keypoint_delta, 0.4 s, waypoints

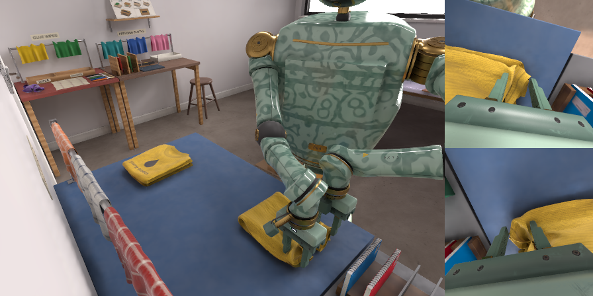R 161 575 445, -1 100 0, -62 0 78, 45. L 267 574 539, -1 100 0, 62 1 -78, 43. Base. Camera 1376, -2 50 87, 100 4 0

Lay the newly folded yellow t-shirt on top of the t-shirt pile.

R490460512499500499499500499 L490460512504500496498500503 B500500500
